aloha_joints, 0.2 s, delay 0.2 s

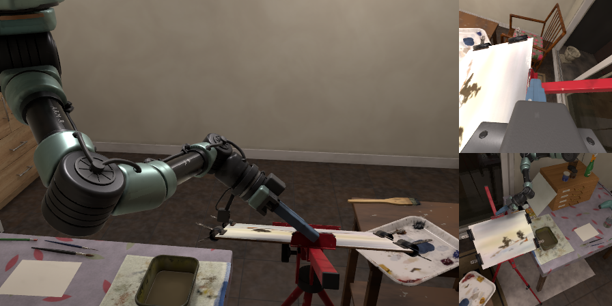R joints 55 71 -116 120 5 -78 79, 547 21 1078, 80 -15 -59, -2 -98 22, 0. Torso joints 782. Camera 470 -605 1545, -11 89 -43, 99 12 -1
[0.962, 1.234, -2.017, 2.099, 0.086, -1.362, 1.372, 0.00, 0.782]

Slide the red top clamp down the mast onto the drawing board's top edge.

[0.910, 1.203, -2.012, 2.057, 0.091, -1.360, 1.377, 0.00, 0.782]
